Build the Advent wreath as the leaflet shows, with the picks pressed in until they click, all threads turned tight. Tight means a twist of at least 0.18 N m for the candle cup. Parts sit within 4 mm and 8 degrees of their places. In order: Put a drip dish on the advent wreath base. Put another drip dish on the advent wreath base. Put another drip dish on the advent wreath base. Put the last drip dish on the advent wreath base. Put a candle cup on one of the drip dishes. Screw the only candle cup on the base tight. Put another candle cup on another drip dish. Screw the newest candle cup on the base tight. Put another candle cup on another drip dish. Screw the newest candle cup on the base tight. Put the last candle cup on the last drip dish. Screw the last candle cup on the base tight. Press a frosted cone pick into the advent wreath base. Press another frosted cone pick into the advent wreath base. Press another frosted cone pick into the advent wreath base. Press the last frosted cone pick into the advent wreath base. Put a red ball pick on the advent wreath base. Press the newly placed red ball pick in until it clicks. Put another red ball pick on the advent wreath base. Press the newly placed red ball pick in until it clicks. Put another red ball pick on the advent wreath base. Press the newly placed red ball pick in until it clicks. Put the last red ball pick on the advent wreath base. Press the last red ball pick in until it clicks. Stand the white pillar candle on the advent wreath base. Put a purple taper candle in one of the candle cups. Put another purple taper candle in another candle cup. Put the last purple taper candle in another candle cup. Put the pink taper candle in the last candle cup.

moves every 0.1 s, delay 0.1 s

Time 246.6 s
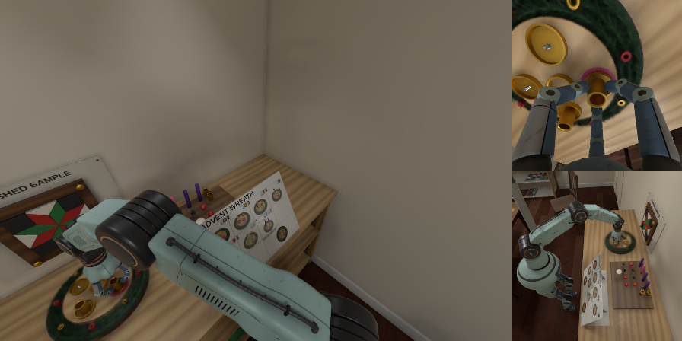C537 R381677326495600498583503445028t500479647i519511646m481511646e454568302

R500500500499522499500t500505500i500501500m499500500
R501500500498532499500t500502499i497499499m502498499
R501501500497542499500t500506497i491496496m508495496
R501501500497549499500t500510495i486492493m513492494
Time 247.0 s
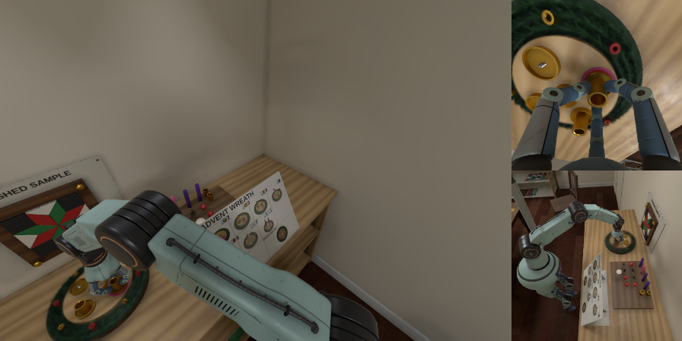C537 R381677326495600498549500413025t500481647i519510647m482511646e454569302

R500500499497552499500t500511495i485493493m513492494
R500500499498553499500i486493493m512493494
R500500499497553499500
R500500499497552499500
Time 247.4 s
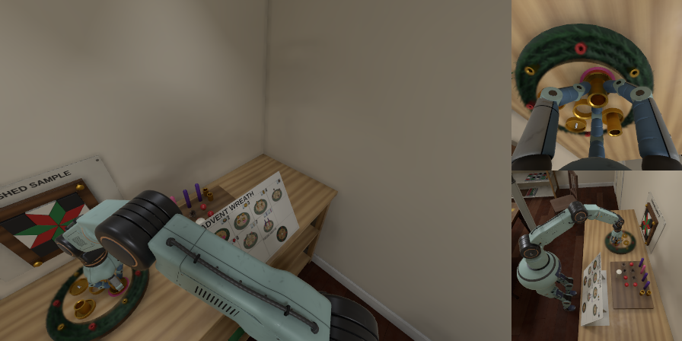C537 R381677326495600498483498402023t500481646i518509646m483510646e453568302

R500500499497553499500i486494493
R499500499497551499500
R499500499497552499500
R499500499497552499500
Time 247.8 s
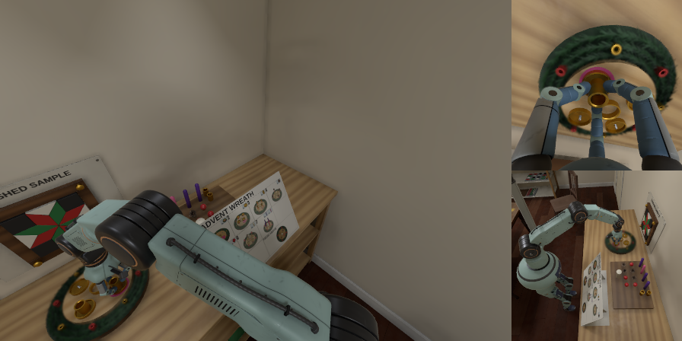C537 R381677326496600498413495451023t500481646i518509646m483510646e453569302

R499500499497552500500
R499500500497553500500
R498500500497552499500
R498500500497552499500
